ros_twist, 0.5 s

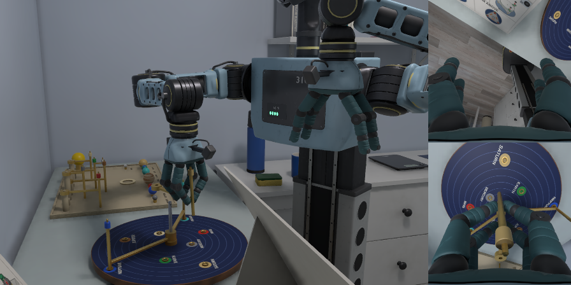R 453 -37 149, -1 -1 -100, 100 -2 -1, 1, tips 18 -8 129, 19 9 130, -19 10 131, -19 -8 131. L 372 263 306, 0 0 -100, 0 -100 0, 112, tips 19 66 131, 19 -66 131, -19 -66 131, -19 66 131. Base. Camera 1007 615 448, -69 -70 -21, -71 70 0

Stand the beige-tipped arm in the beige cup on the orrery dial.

right_twist: {linear: {x: 0.014, y: 0.053, z: -0.014}, angular: {x: 0.00, y: 0.00, z: -0.08}}
right_gripper: {position: 0.000}
right_thumb: {thumb_x: 0.000, thumb_y: 0.000, thumb_z: 0.000}
right_index: {index_x: 0.000, index_y: 0.000, index_z: 0.000}
right_middle: {middle_x: 0.000, middle_y: 0.000, middle_z: 0.000}
right_ring: {ring_x: 0.000, ring_y: 0.000, ring_z: 0.000}
left_twist: {linear: {x: 0.000, y: 0.000, z: 0.000}, angular: {x: 0.00, y: 0.00, z: 0.00}}
left_gripper: {position: 0.112}
left_thumb: {thumb_x: 0.000, thumb_y: 0.000, thumb_z: 0.000}
left_index: {index_x: 0.000, index_y: 0.000, index_z: 0.000}
left_middle: {middle_x: 0.000, middle_y: 0.000, middle_z: 0.000}
left_ring: {ring_x: 0.000, ring_y: 0.000, ring_z: 0.000}
cmd_vel: {linear: {x: 0.000, y: 0.000}, angular: {z: 0.000}}
